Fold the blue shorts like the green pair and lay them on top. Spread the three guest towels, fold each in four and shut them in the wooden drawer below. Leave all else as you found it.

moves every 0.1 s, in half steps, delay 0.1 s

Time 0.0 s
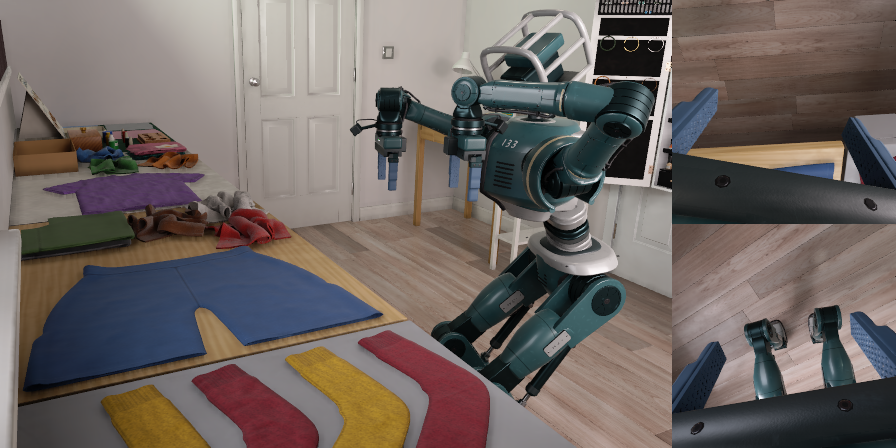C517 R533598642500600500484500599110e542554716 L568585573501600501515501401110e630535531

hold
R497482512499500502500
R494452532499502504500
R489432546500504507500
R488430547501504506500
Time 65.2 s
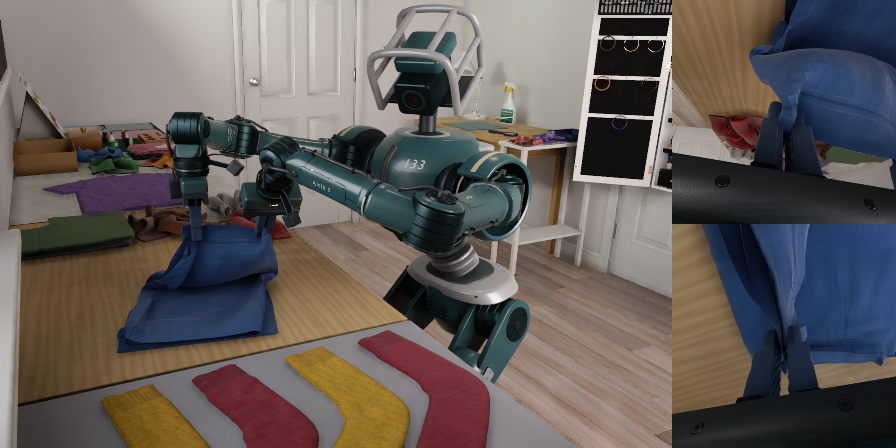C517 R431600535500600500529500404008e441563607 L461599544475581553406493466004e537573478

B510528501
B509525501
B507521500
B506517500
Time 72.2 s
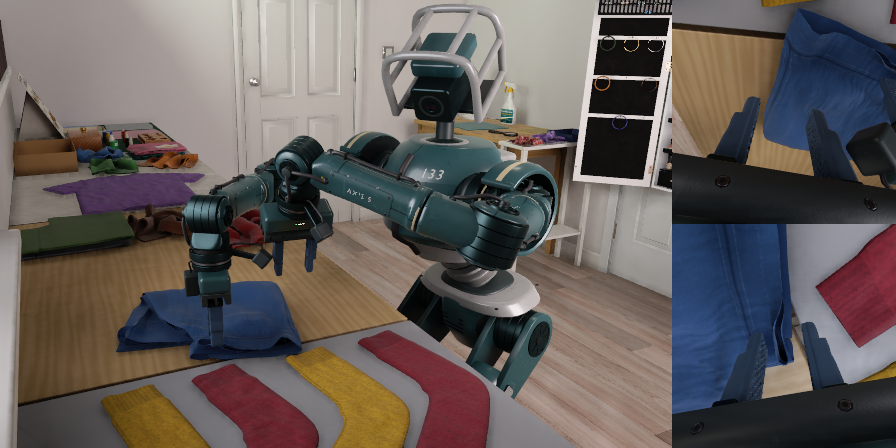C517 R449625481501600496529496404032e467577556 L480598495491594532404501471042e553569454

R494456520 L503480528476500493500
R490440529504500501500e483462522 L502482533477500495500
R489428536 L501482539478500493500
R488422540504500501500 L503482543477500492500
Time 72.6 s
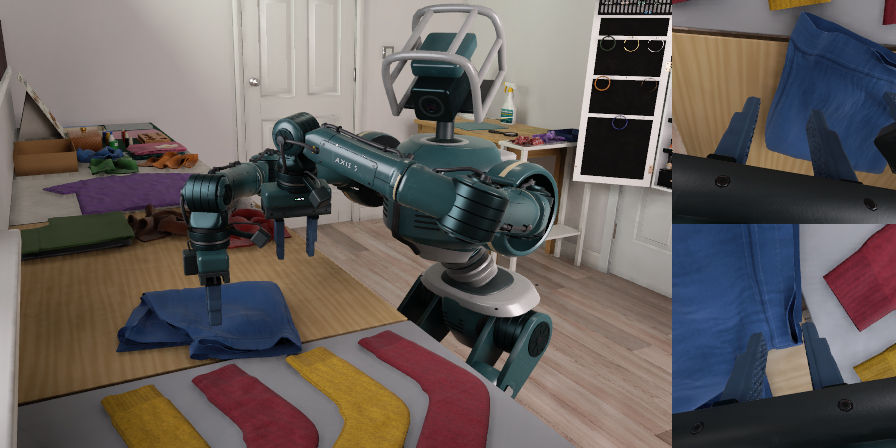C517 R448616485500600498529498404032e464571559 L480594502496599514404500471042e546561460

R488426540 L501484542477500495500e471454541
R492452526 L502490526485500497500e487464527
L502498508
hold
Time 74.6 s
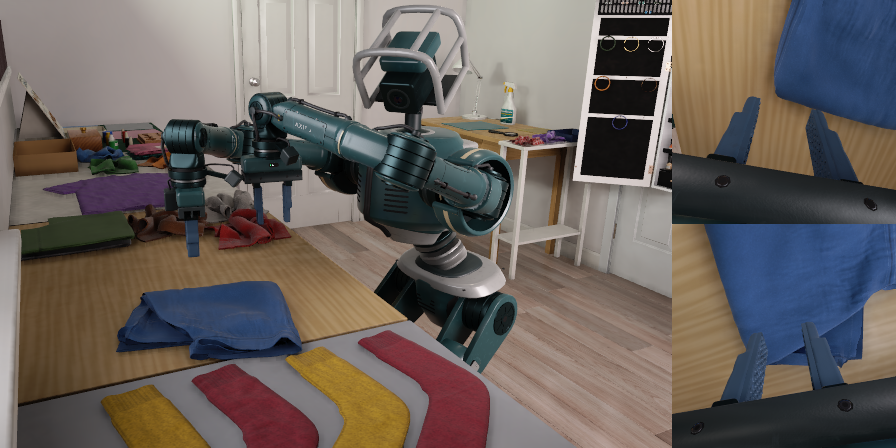C517 R432601521500600499529500404032e447564593 L467591539501600499404500471042e527552496

hold
R494506501498500499504 L497510501499484502503 B500500500
R488510507497500498507 L493518503496468502505
R485512509496500499500 L492522504496464502500
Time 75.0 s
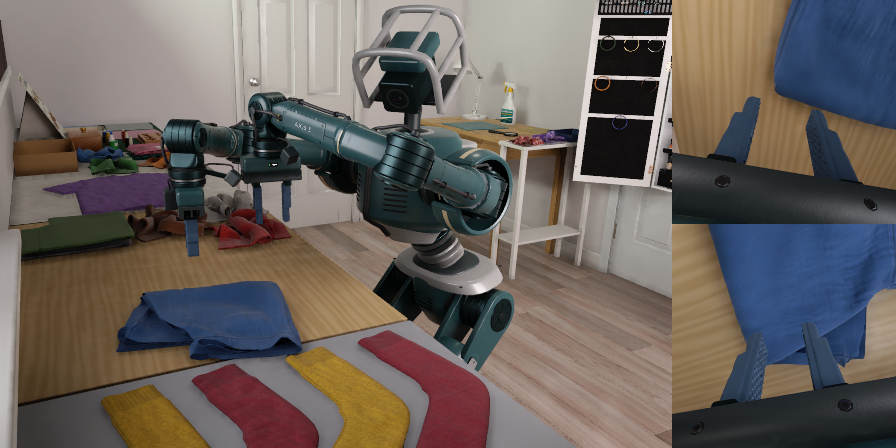C517 R431602522500600499529499404036e446564595 L467592539500600499406500466045e526552497

R487514506496500499504 L494520506495464504503
R487514506 L493520503495462504500
R486512507497500498503 L493520503495462504500
R484512506496500499500 L493522503496464502500e496494507
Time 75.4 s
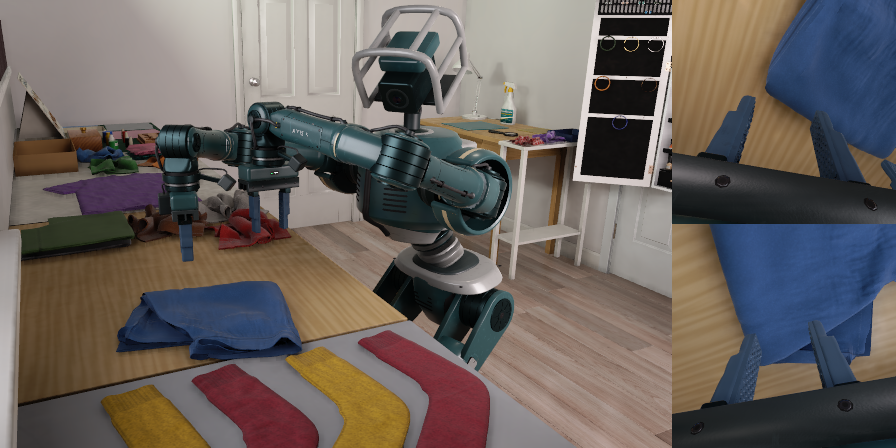C517 R428605523501600496529496404043e443566598 L465596540499600495419497441050e525553498

R487512506496500499503 L492522504496464502505
R487512506497500498500 L494520506495464504500
R486514507497500498504 L495520504495464504500
R486514507496500499500 L493520503496462502500
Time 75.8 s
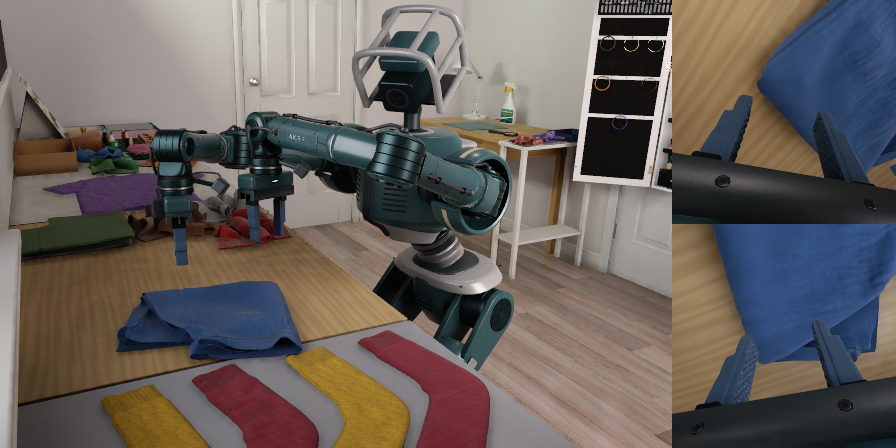C517 R425607525502600493529493405049e441568601 L463601541499600492439493421055e523552500

R487512506496500499503 L492522504498462503505
R487512506 L492522504495464504500
R484512506497500498504 L495520504495464504500
R484512506496500499500 L495520504495464504500e492496512
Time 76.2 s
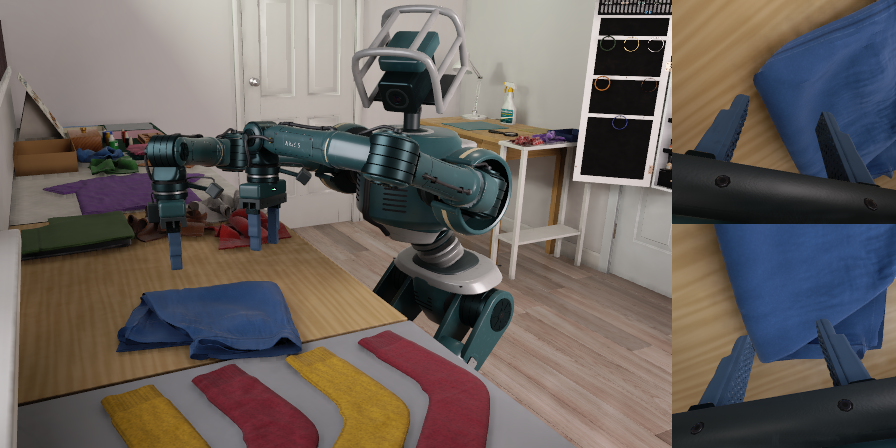C517 R422610526503600491529490405056e438570603 L462606542500599489464490407060e521553501

R486512507496500499503 L493520503496464502505e492496512
R487512506 L493518503496464502500e491500511
R487512506497500498504 L495522504496464502500e489502509
R487514506496500499500 L495522504495464504500
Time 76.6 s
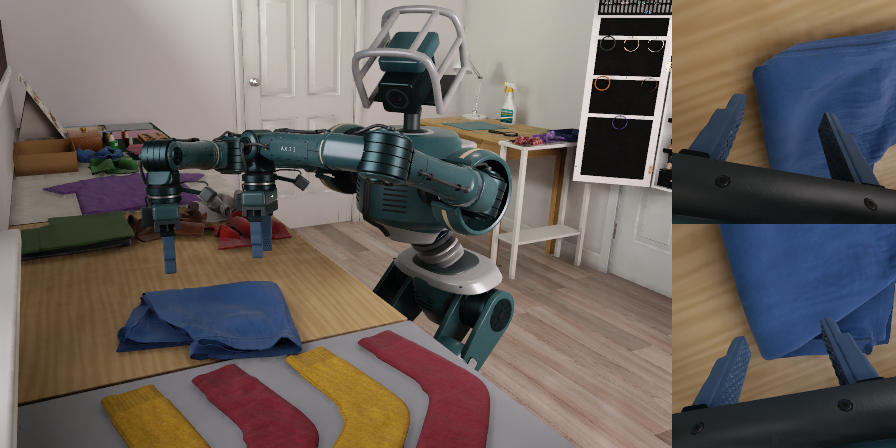C517 R418613528504599488529487405063e437572606 L460610543502599486491486401065e519552504

R486514507496500499503 L495520504495462504505
R486512507497500498500 L494520506497462505500
R487510506497500498500 L494520506498466503500
R492506502 L496512502497480501500
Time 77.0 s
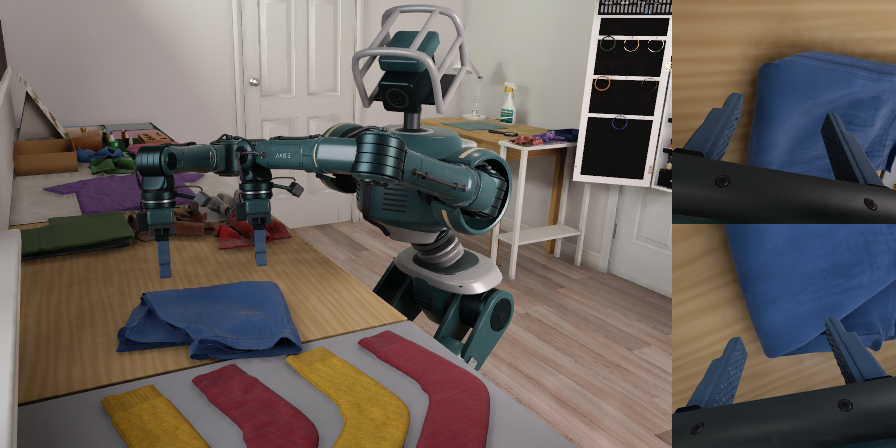C517 R415616529505599485529484406070e435574609 L459615544504599484520483403070e516553506

hold
R500500500
hold
hold
R500506500 L499504497
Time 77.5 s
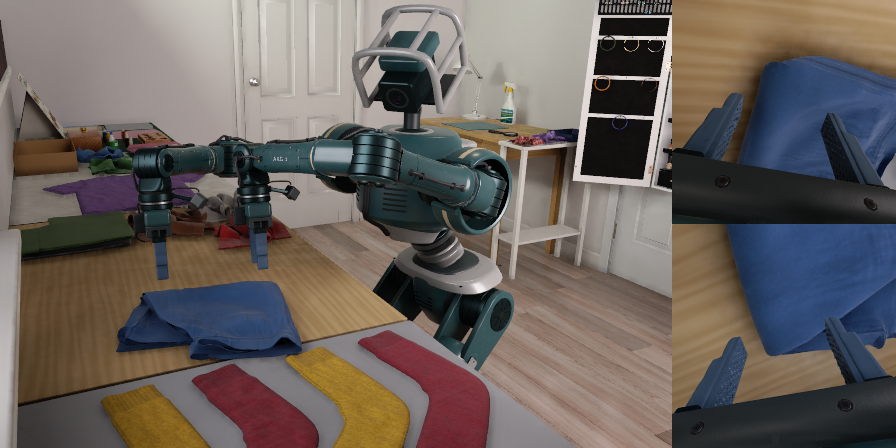C517 R414616529505599484529483406070e435575609 L459617544505598483529482406070e515554507

R500510500 L498508496
R500510500 L498512496500502500500
R500510500 L498512496
R498510499 L499510497500502500500
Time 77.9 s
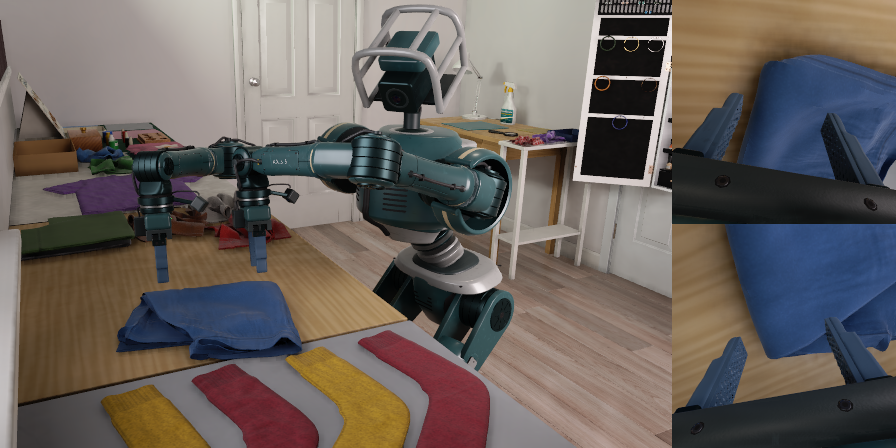C517 R414618529505599484529483406070e434576609 L458618543505598483528482406070e515555507

R498510499 L498510496500502500500
R500510500 L498510496500502500500
R500512500 L498510496502502501500
R500512500499500502500 L498510496
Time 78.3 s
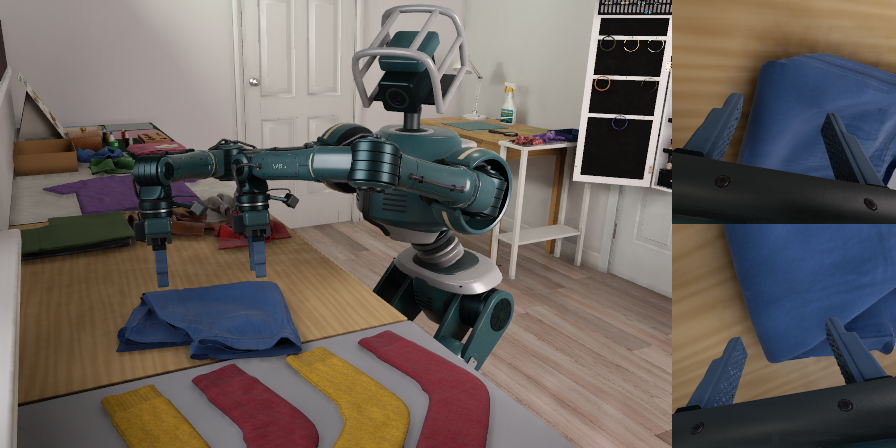C517 R414621529505599484529483406070e434577609 L458621543505598483527483405070e515556506

R500512500 L498512496500504500500
R498510499 L498512496
R498510499 L498510499500502500500
R501510498 L498510499
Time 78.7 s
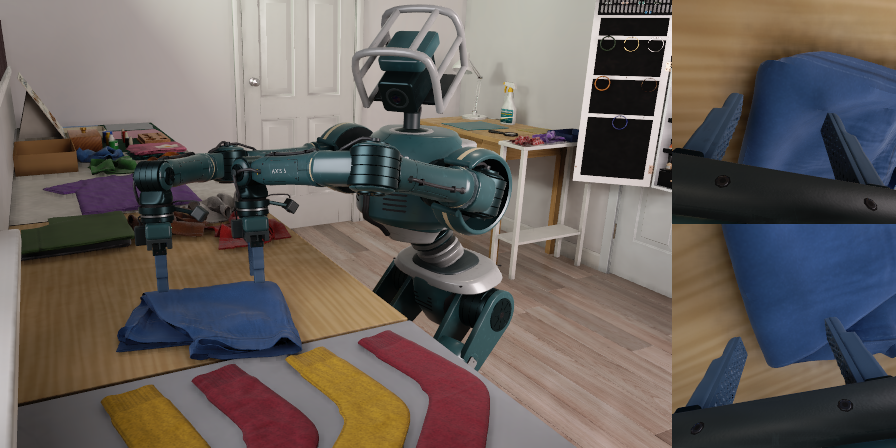C517 R414623529505599483529483406070e434578610 L457623542504599483525483405070e515558506

R500512500 L498510499499502502500
R500512500 L500510500e499500502
R500512500 L500512500e499500502
R500510500 L500512500e499502502
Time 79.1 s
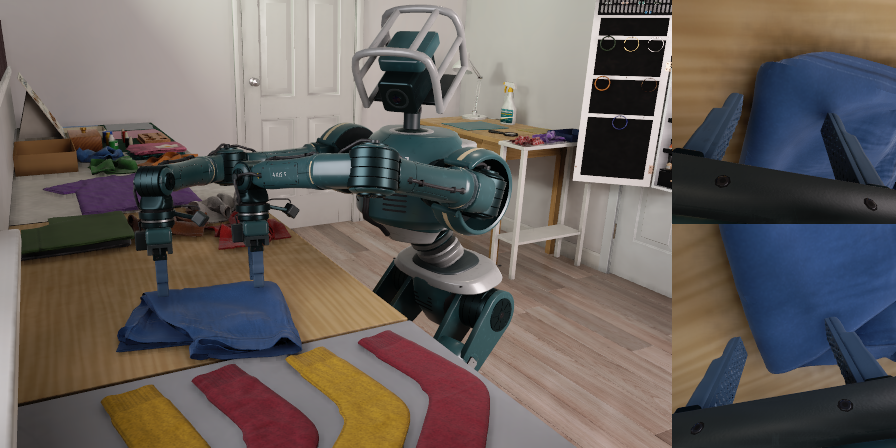C517 R414626529505599483529483406070e434580610 L457625542503598483524483404070e514558506

R500510500e498502503 L500510500
R500512500e498500503 L500510500
R500512500 L500512500
R500512500 L500512500
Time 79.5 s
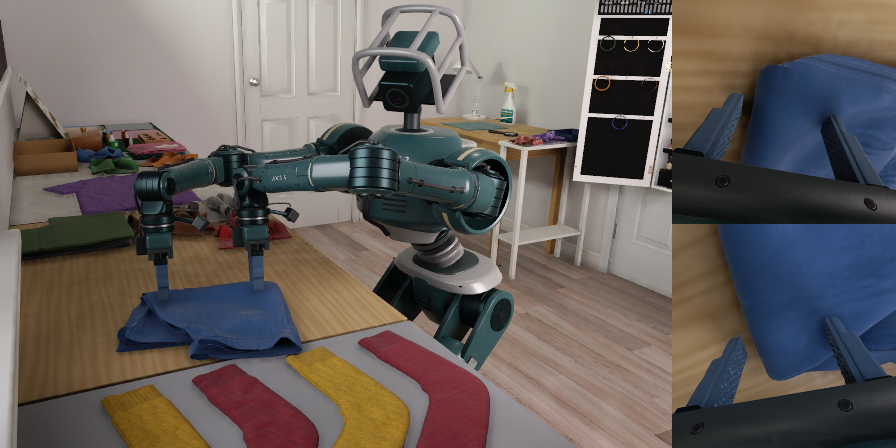C517 R414628529505599483529483406070e434580610 L457628541503598483524483404070e514559506

R500510500 L500510500
R500510500 L502512501
R500512500 L500512500
R500512500 L500510500
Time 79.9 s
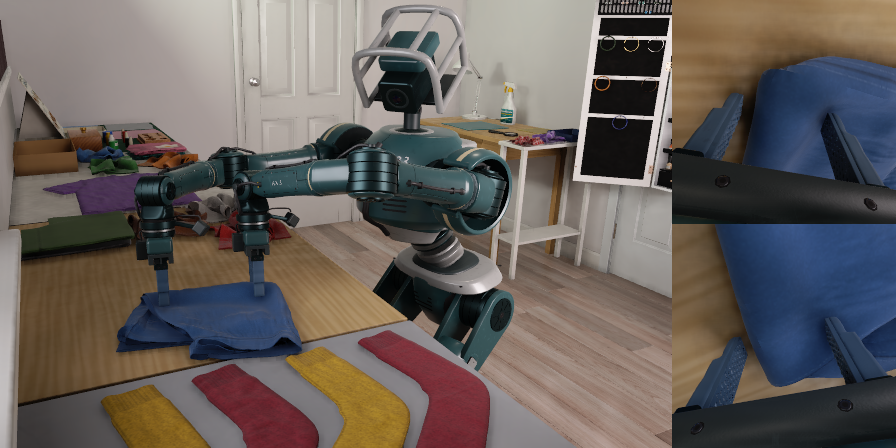C517 R414631529505599483529483406070e434581610 L457631542503598483524483404070e514560506

R500510500 L500510500
R500510500 L500510500
R500510500 L500510500
R500500500 L500500500
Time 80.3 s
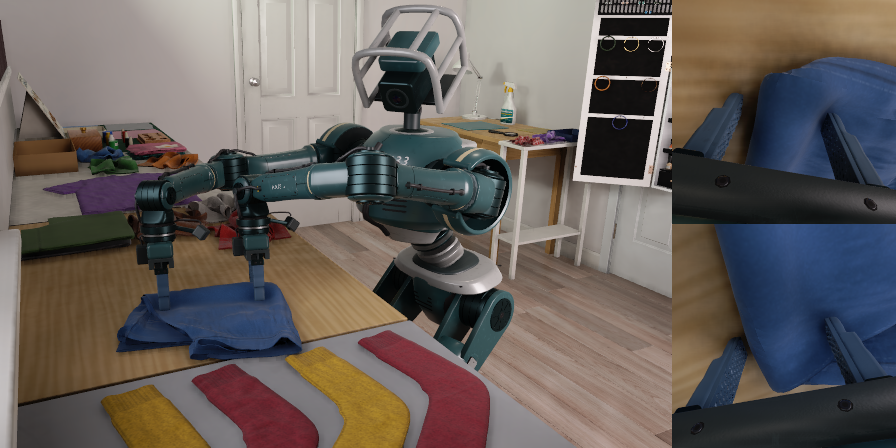C517 R414633529504599483529483406070e434583610 L457633542503598483524483404070e513562506

hold
hold
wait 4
R500502500 L500502500
R500506500 L500506500
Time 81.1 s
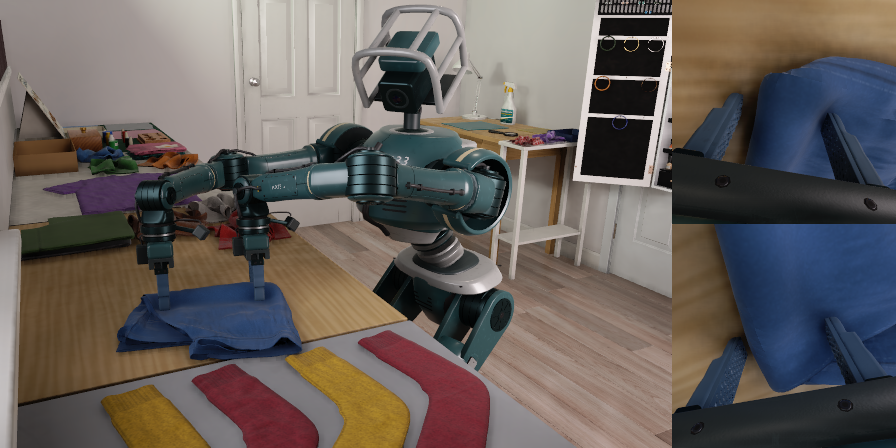C517 R414633529505598483529483406070e434583610 L457632542503598483524483404070e513562506

R501510498 L500508500
L499510497
hold
R501512498
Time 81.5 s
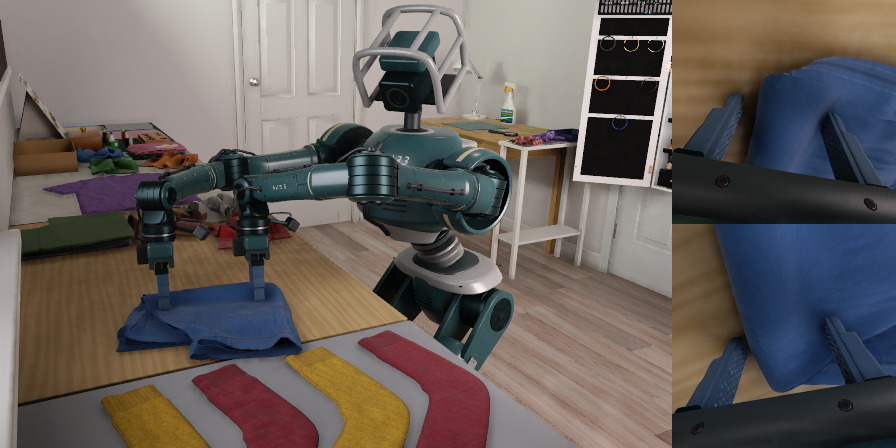C517 R414633529504599484529483406070e434583610 L457633542503599483524483404070e513562505

hold
R501510498
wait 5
R501512498
hold
hold
L500508500498500499500
R501512498501500498500 L500510500501500498500
R501512498503500499500 L500510500503500499500
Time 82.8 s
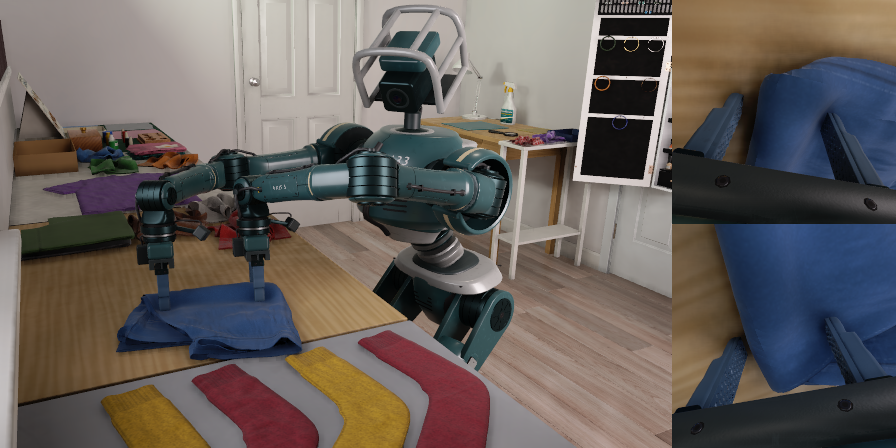C517 R414633529504599484529484406070e434583610 L457633542503599484524484404069e514562505

R500512500504500501500 L500510500504500501500
R500510500504500501500 L500510500504500501500
L500508500503500499500
R500510500500500500493 L500506500500500500493
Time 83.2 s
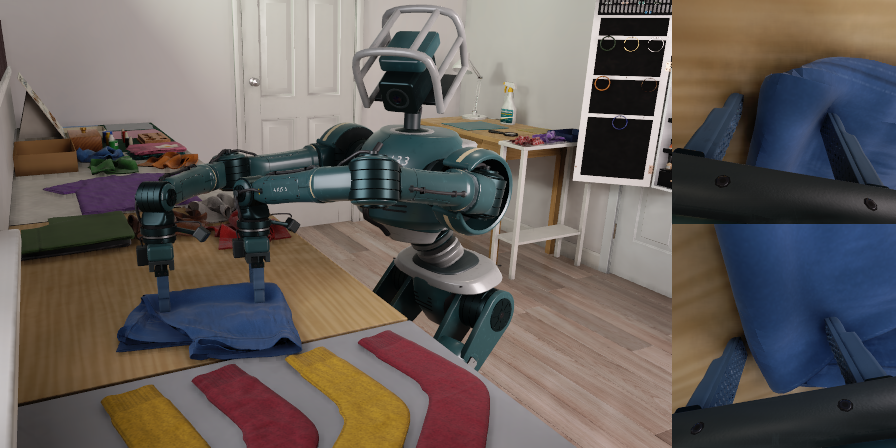C517 R414633529503599487529487405070e435582608 L457633541502599488524487404069e515563504

R499508497 L499506497498500499500
R502508494498500499488 L502506494497500498492
R503508492 L502506489
R501508496498500499494 L502506489497500498494
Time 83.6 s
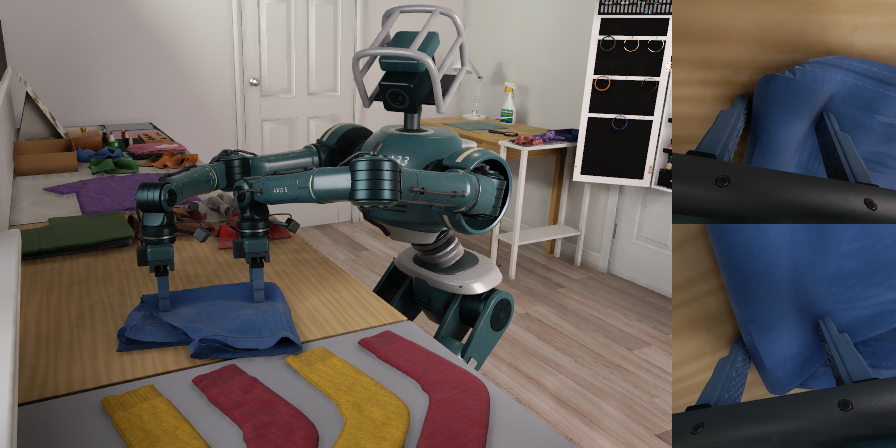C517 R414633528503599487529486405058e435583607 L457633541502599488524487404059e515563504

R502510494498500499500 L502506489
R501510496498502499494 L502506489496500499493
R503510492497500498500 L502506489494500498500
R503508492497500498493 L502506489495498497493
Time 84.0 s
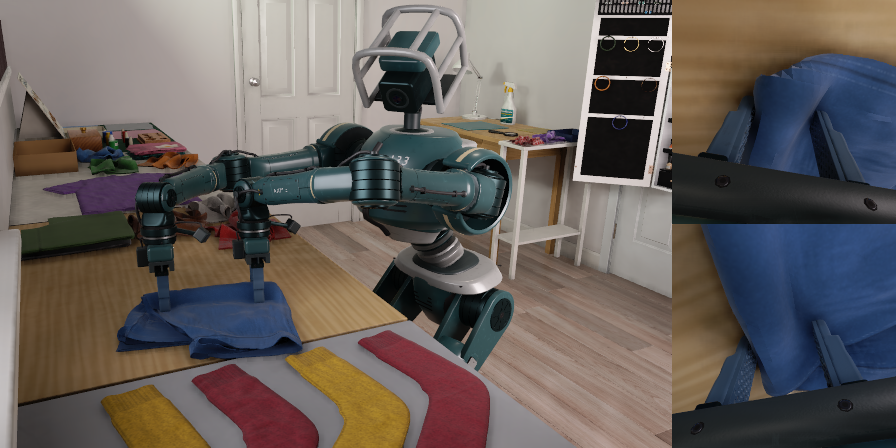C517 R414633527504599485529484406048e435583607 L458633540502599486523486404048e515563503

R501510491497500498500 L503508488495498497500
R501508491496500499494 L503508488494500498494
R501510491496500499500 L503508488494500498500
R501510496497500498494 L502506489494500498494
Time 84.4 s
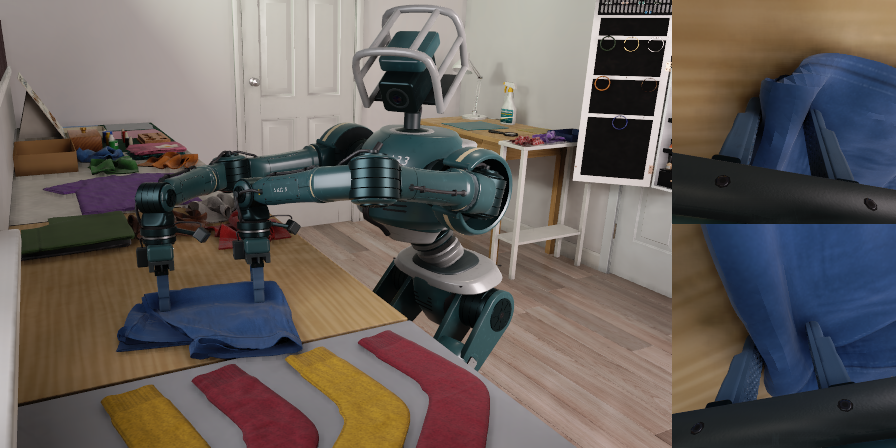C517 R415633526505598481529481406037e435583607 L458633539503598483523482404037e515562504

R502510494495500497500 L502506487492500497500
R502510494494500498493 L502506489492500497493
R502510494494500498500 L502506489491500496500
R501510496495500497494 L503506492492500497493
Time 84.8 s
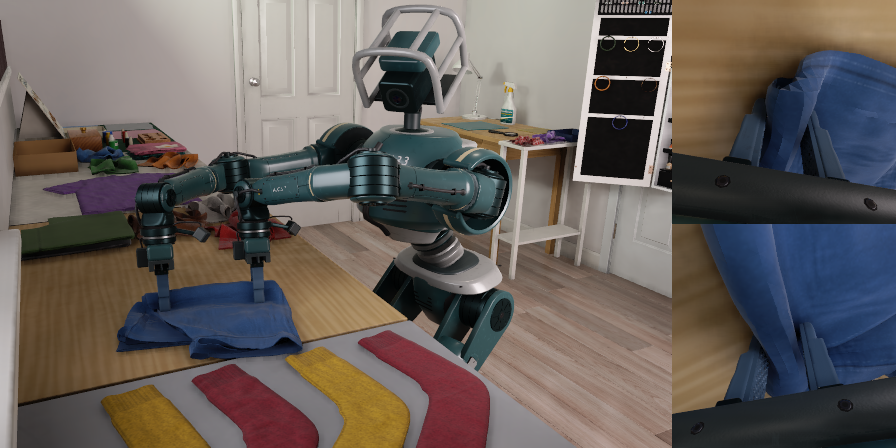C517 R415633524507597477529476407026e435584609 L458633537504597478523478405027e514562505

R502510494495500497500 L501506491492500497500
R502510494496500499492 L503508492495500497492
R502510494 L503506492
R502510494501500498490 L503506492500500500490
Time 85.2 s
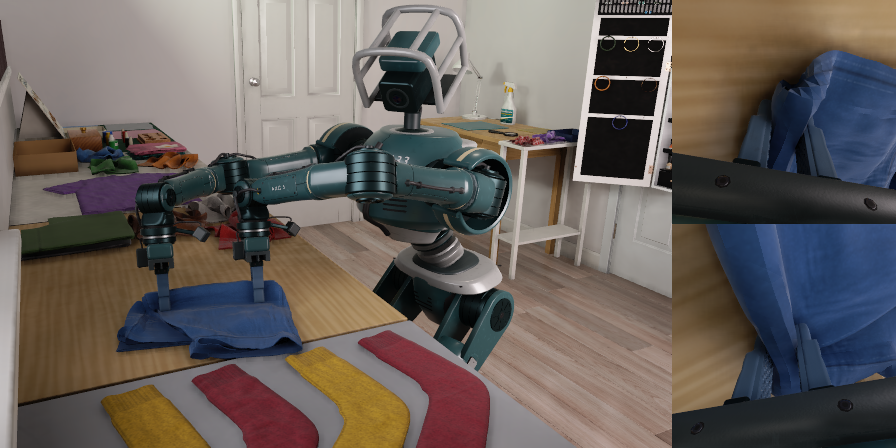C517 R416632523508596472528471408019e434585610 L459633536506596473523472407019e513561506

R502508494 L501506491
R502510494502500501500 L502508489501500498491
R502508494
R502508494502500501492 L502506494500500500492
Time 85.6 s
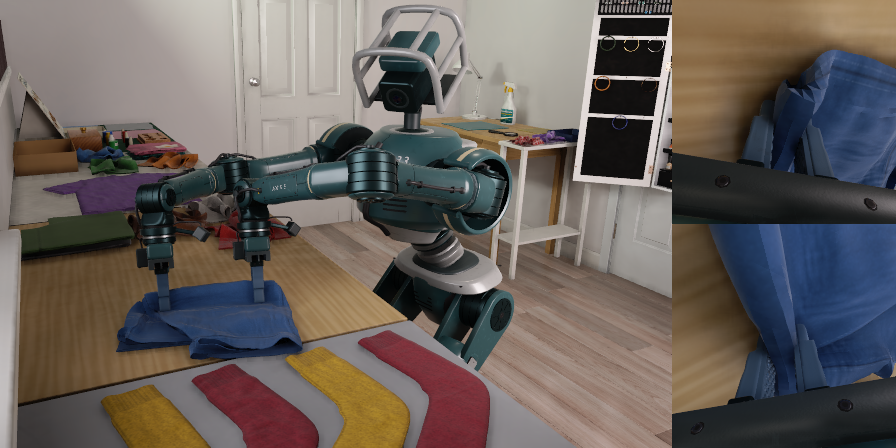C517 R416632522508596472528471408016e434585609 L459633535506596472523472407017e513561506

hold
hold
L501508496
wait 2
R499510497
hold
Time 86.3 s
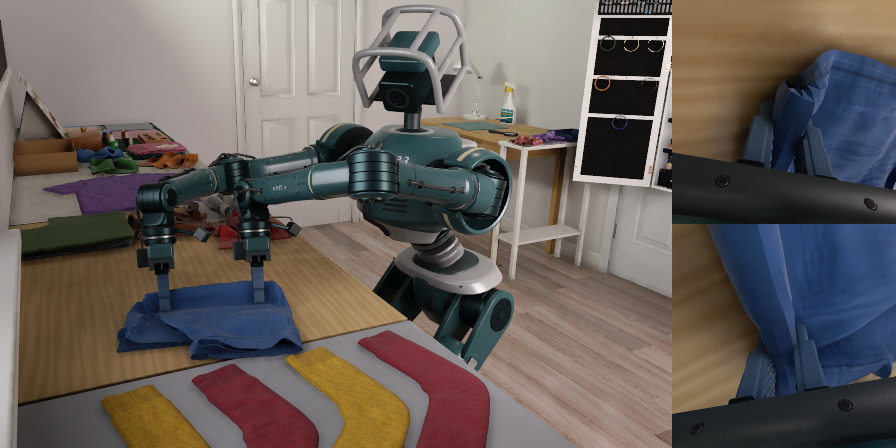C517 R416632522508596472528471408016e435585609 L459633535505596472523472407017e514561506

hold
hold
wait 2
R501496498 L502492497501500498500
R501480498501500498500 L501476498501498496500
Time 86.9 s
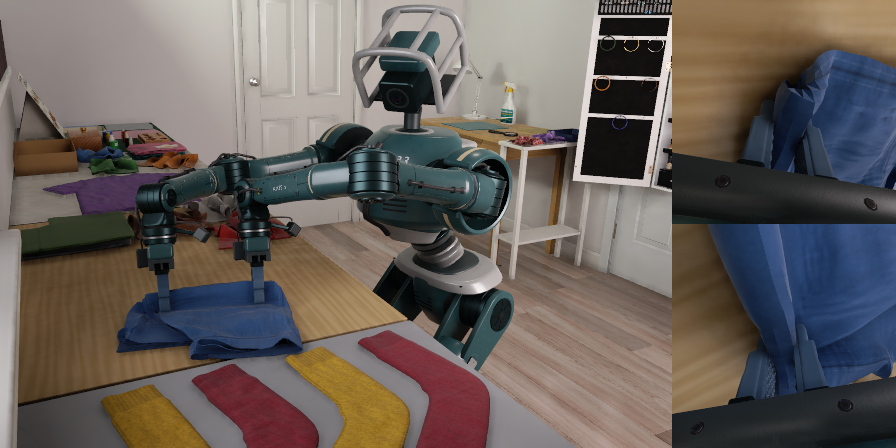C517 R416632522508596472528471408016e435585609 L459633535506596472523472407016e514561506

R501470498 L501466498
R502464501 L502462501
R502460501 L502458501
R502458501 L502456501499500497500
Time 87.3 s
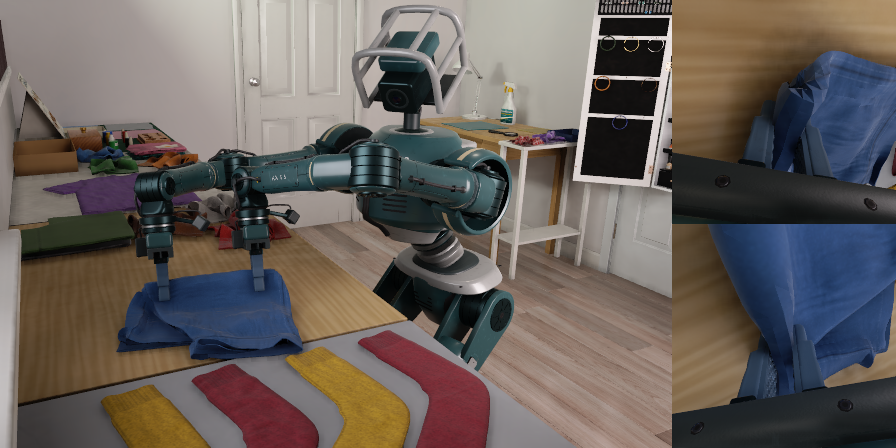C517 R417625522508596473528471408014e435582608 L459625534507596473523472407015e515558506

R503458499 L502458501
R503456499 L502456501499500497500
R503452502498502499500 L503452499e507472507
R503450502498504499500 L504452501498502499500
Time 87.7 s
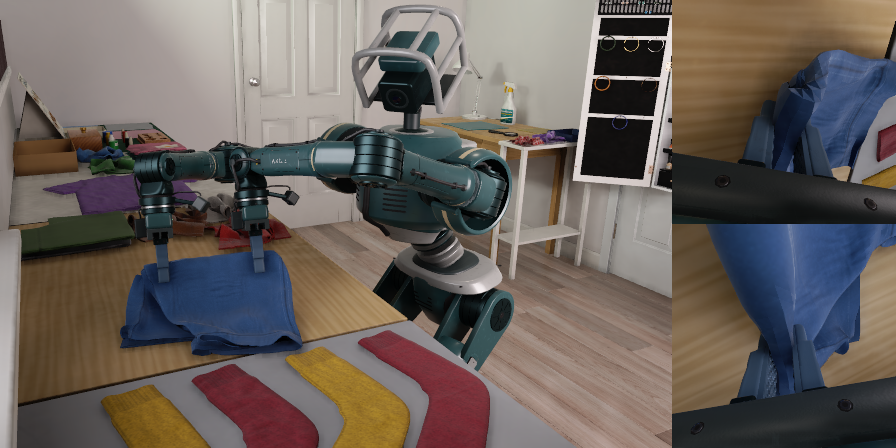C517 R417616522508596473528471408014e435578608 L460615535509596473522471407015e516554506

R503448502498504499500 L506448499497504501500
R505446503498504499500 L506446499498504499500
R505444503498506499500e503466507 L507444497498504499500
R504442505497506501500 L507442497498504499500
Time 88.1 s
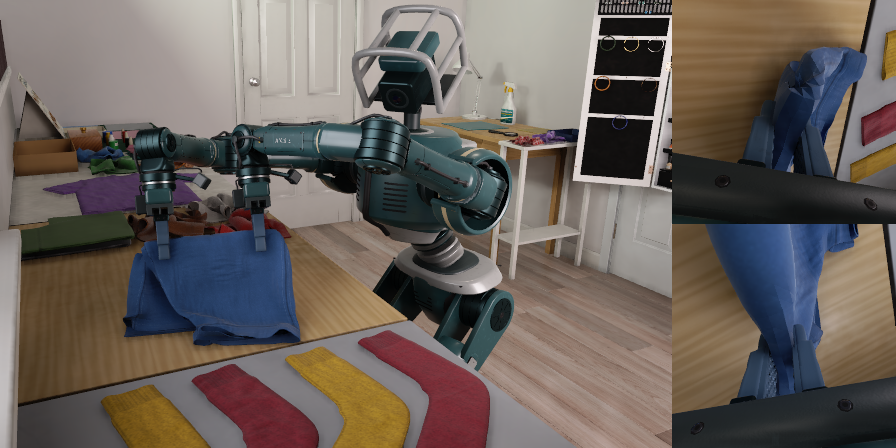C517 R418604522508595471524470408014e435573608 L461604534509595471520470407015e518548507

R504442505497504501500 L508442498498506499500e515466510
R505444503498504499500 L508444498e520454518
R507444504498506499500 L507444497497504498500e520456518
R506446506 L508446496497504498500e520460518
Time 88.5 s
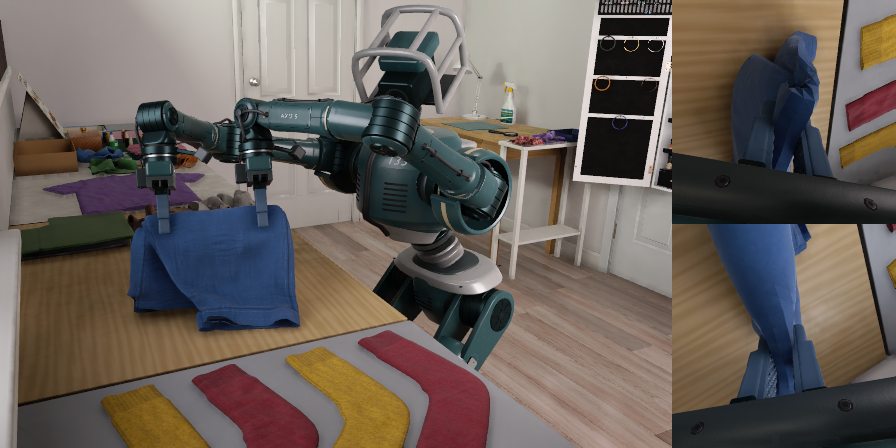C517 R419591523508595470521469407014e436566608 L463591534508595470516469406015e522540510

R504450508497506501500 L508450496497506501500e522462517
R506450509496510499500 L508452496496508499500e522468514
R505452511493516500500 L508454491494514498500e521468516
R504454512490520501500 L508454488491520499500e525464517
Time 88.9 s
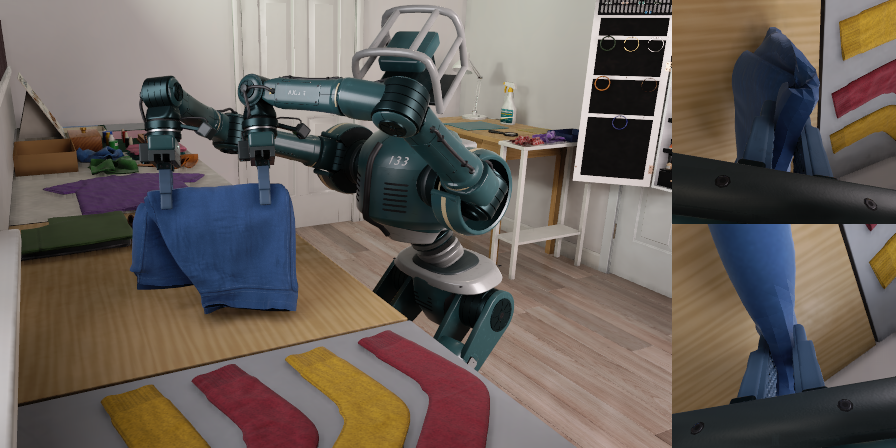C517 R421580525506594467515466407014e437560609 L464580533506594467510467406015e526532513

R505454518488524500500 L508454484488524500500e527470510
R505454522488524500500 L508456484488524500500e524478504
R505460522488524500500 L507460483488522500500e527476506
R506464523488524500500 L506464480488522500500e529472510
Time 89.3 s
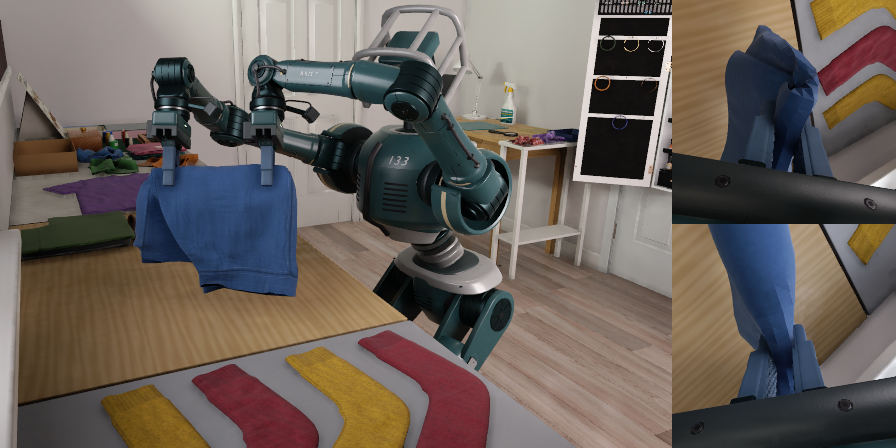C517 R422570529499591459499459409014e435557617 L466570529500591459494459409015e531526515

R507468522489522502500 L503468481488522500500e527478506
R505474518489522502500 L501474484487522501500e522486500
R505478518486522503500 L498478484486522503500e522490495
R505478518485522505500 L498478484485522505500
